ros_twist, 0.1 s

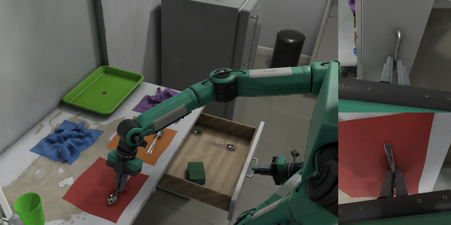R 684 217 769, 6 36 -93, -100 1 -6, 5. L 280 -151 667, 94 0 -34, -34 0 -94, 8. Base. Camera 235 839 1692, 31 -72 -62, -92 -40 1

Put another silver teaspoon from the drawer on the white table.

right_twist: {linear: {x: 0.000, y: 0.000, z: 0.000}, angular: {x: 0.00, y: 0.00, z: 0.00}}
right_gripper: {position: 0.005}
left_twist: {linear: {x: 0.000, y: 0.000, z: 0.000}, angular: {x: 0.00, y: 0.00, z: 0.00}}
left_gripper: {position: 0.000}
cmd_vel: {linear: {x: 0.000, y: 0.000}, angular: {z: 0.00}}
